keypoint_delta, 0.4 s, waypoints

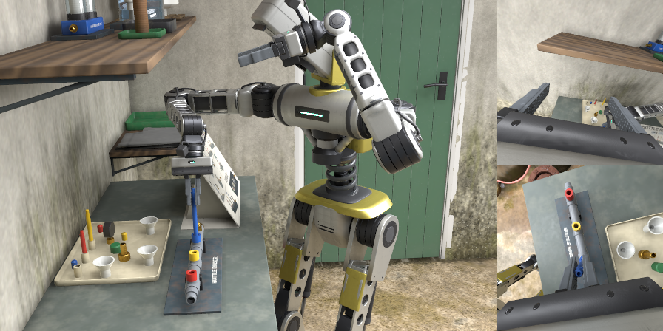R -169 556 1371, 1 92 -39, -100 0 -3, 11. L -15 148 1176, -96 28 -3, -2 5 100, 110. Base. Camera 1529, -1 32 95, 100 3 0

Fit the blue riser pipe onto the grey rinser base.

R501496501524500501474500500 L501500501 B500500500
